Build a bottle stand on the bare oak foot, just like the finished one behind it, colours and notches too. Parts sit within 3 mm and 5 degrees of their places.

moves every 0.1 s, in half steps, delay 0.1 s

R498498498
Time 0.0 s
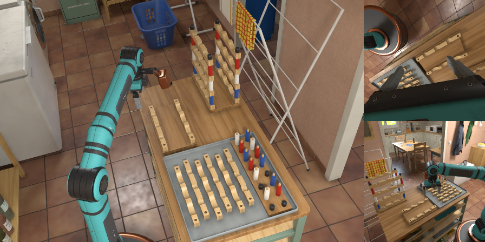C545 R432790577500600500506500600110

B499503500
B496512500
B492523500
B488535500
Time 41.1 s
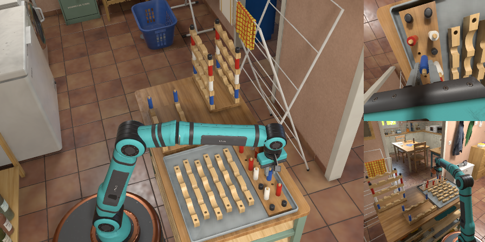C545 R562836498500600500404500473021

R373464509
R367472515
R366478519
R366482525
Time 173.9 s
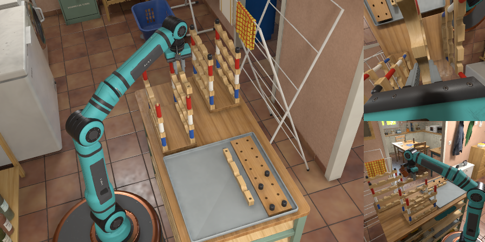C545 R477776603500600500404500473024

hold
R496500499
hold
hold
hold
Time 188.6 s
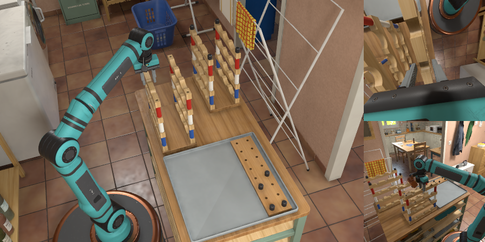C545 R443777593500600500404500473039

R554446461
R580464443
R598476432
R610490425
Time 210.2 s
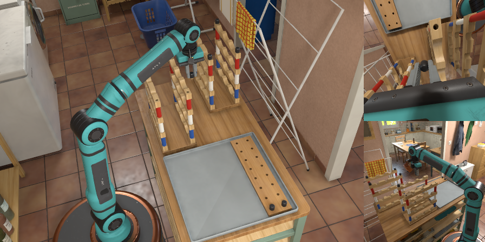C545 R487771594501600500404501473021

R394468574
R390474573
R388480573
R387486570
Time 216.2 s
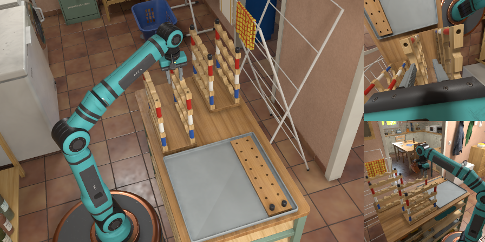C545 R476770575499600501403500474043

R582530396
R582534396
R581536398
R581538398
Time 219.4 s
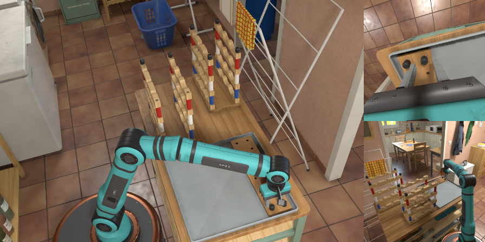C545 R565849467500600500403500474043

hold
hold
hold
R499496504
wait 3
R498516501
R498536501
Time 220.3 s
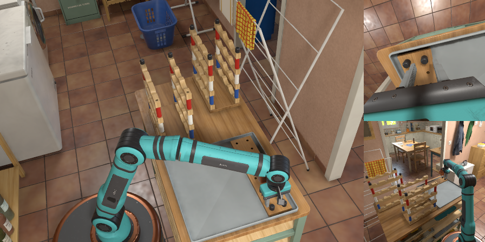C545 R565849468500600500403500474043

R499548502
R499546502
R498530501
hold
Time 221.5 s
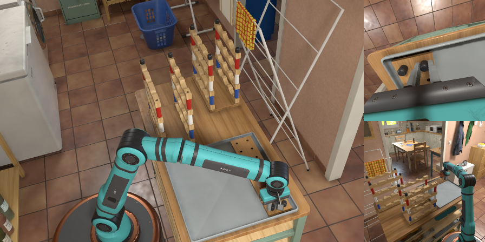C545 R565857468500600500403500474021

R491436510
R482420522
R466412541
R450414561
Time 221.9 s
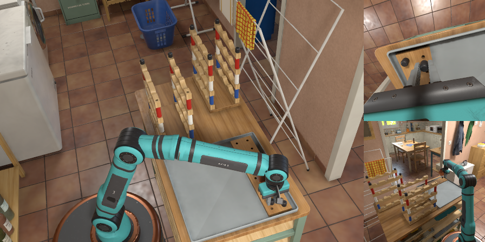C545 R563846471500600500403500474021

R440416577
R434418584
R431420587
R431422587
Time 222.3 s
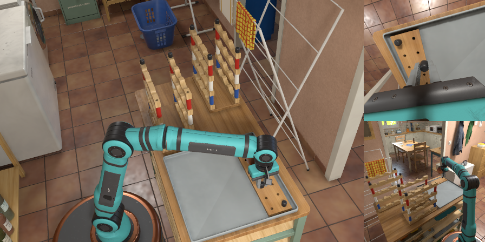C545 R552832485500600500403500474021

R431422587
R432422585
R431422587
R431424587
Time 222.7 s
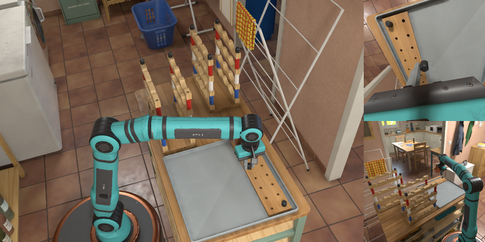C545 R539817501500600500403500474021

R429424587
R429424587
R429424587
R429424587
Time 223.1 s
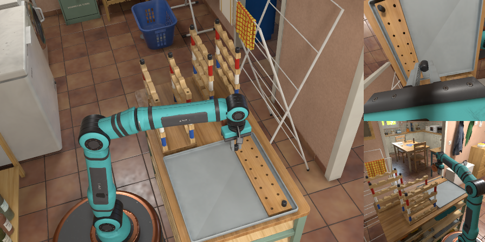C545 R529806515500600500403500474021

R429424587
R429424587
R429426587
R429426587
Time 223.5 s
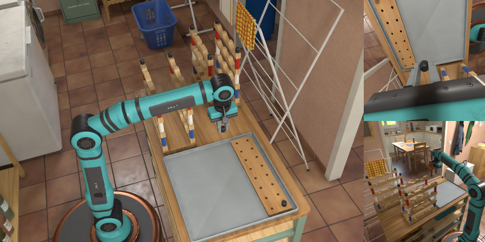C545 R517793530500600500403500474021

R429426589
R429428589
R428430591
R428432591
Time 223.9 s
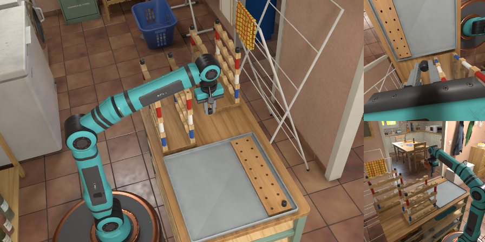C545 R503779547500600500403500474021

R426436592
R426442592
R429452587
R436466576
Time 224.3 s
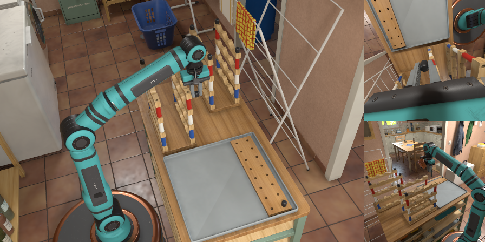C545 R491770563500600500403500474021

R452486557
R467502537
R483506518
hold
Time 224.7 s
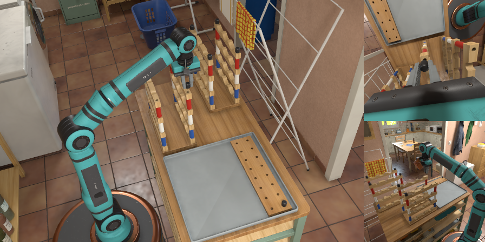C545 R486770570500600500403500474021

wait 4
R497498495
R497500495
hold
hold
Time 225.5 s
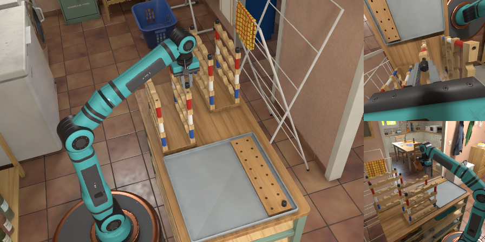C545 R486770570500600500403500474021

hold
R499506498
R499514498
R499518498
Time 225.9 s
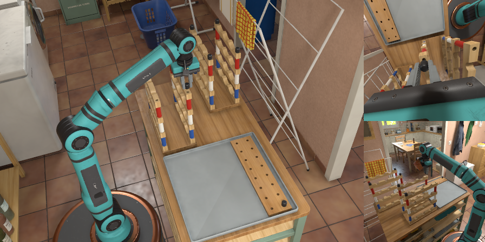C545 R486771569500600500403500474021

R499516498
R498514499
R498514499
R498514499
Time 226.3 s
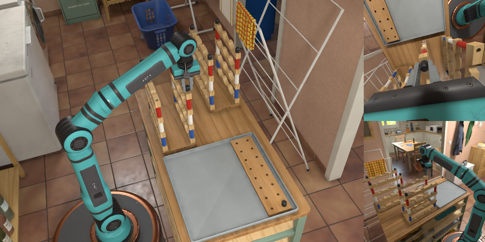C545 R486775570500600500403500474021

R497512497
R497510497
R497508497
hold
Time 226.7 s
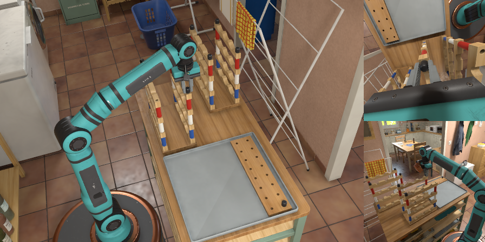C545 R486777569500600500403500474021

hold
R499500498498498499522
R499496498500500500500
R499480498
R499460498
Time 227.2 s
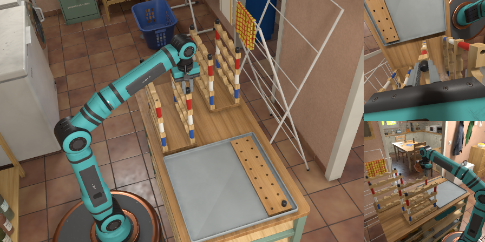C545 R486777569500600500403500474021

R502444494
R508442486
R525460467
R545482448
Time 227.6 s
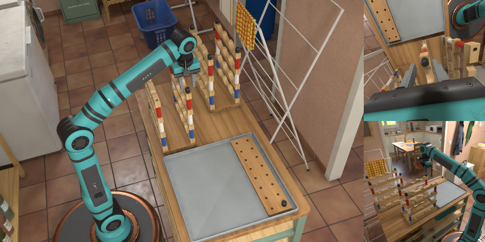C545 R487768568500600500403500474043

R563508428
R574526416
R580542412
R580552410
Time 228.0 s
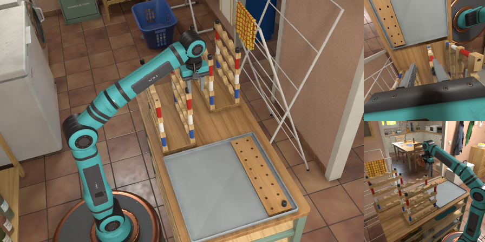C545 R498770556499600501403500474043

R578560411
R577564413
R577566415
R577568415
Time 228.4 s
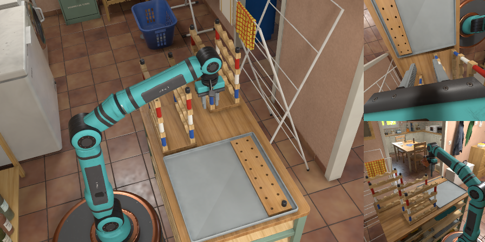C545 R512780541500600501403500474043

R574568416
R574568416
R574570418
R574570418
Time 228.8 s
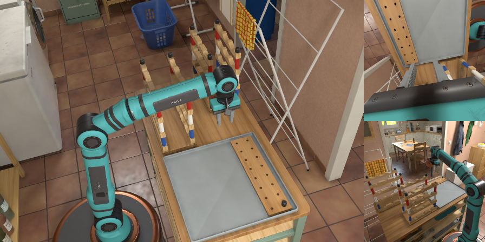C545 R526793527499600501403500474043

R574570418
R574570416
R574570416
R574570418
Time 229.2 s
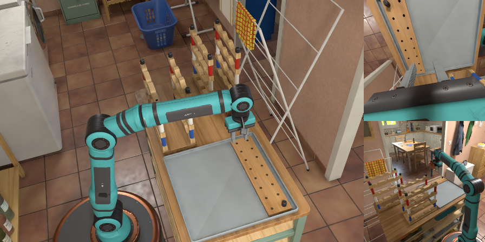C545 R539805513500600501403500474043

R574570418
R574570418
R574570418
R573570420
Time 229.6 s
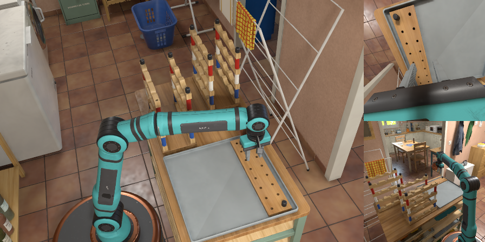C545 R554820497500600501403500474043

R573570420
R573572420
R574572418
R573572422499498498500
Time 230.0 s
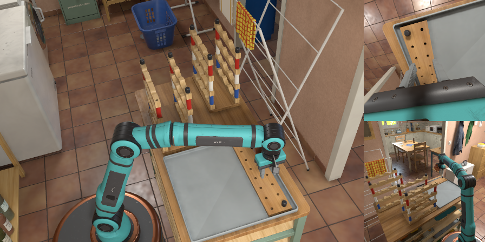C545 R565831485499600501403500474043

R565572428
R553570440
R536562460498500499500
R518552480
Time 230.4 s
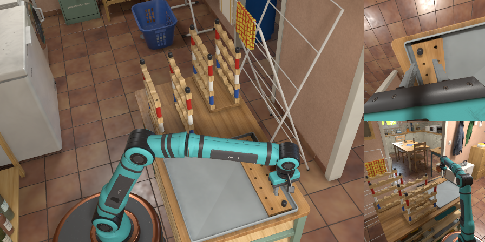C545 R576844473500600500404500473043

R506530493
hold
hold
hold
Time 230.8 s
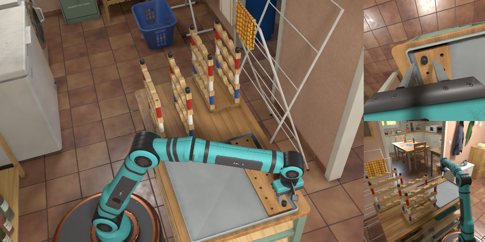C545 R578849471500600500404500473043

hold
hold
R499498504
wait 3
R498516501
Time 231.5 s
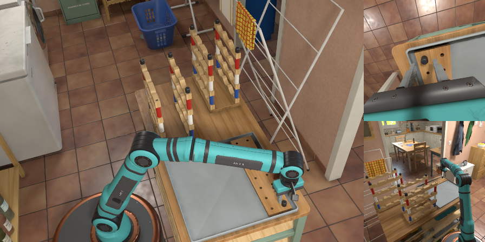C545 R578849471500600500404500473043

R497534503
R499546504
R498546501
R498530501
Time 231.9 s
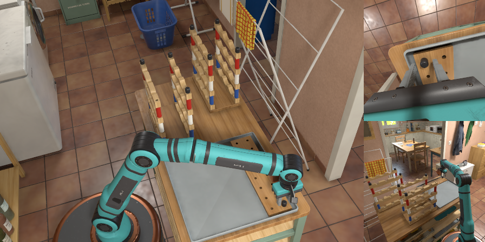C545 R578857472500600500404500473043

hold
R498500501
R500496500500502500460
R500496500500502500460
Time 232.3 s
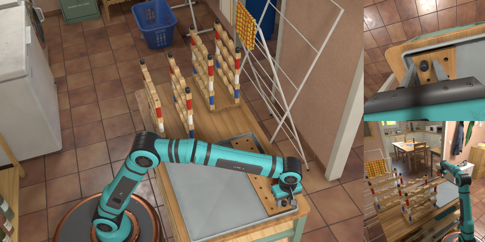C545 R578858472500600500404500474042

R500498500500500500460
R498496501
R498494501
R498478501
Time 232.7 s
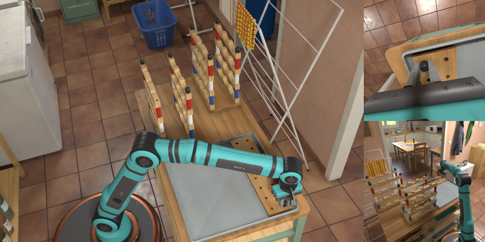C545 R578858472500600500404500474021

R496460501
R486438505
R473424509
R449418521
